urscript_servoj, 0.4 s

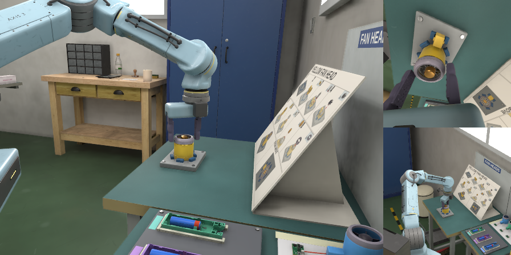R joints -45 62 -62 90 38 77 36, 622 110 74, 1 0 -100, 100 2 1, 60. Torso joints 501. Base. Camera 378 -584 298, 31 91 -27, 95 -31 3
servoj([-0.7836, 1.0885, -1.0746, 1.5668, 0.6595, 1.3366, 0.6368])
rq_move(42)
set_torso([0.501])
set_base([0.000, 0.000, 0.0000])

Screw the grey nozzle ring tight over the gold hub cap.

servoj([-0.7307, 0.9502, -0.8336, 1.5943, 0.5108, 1.1423, -0.0409])
set_base([0.000, 0.000, -0.0001])
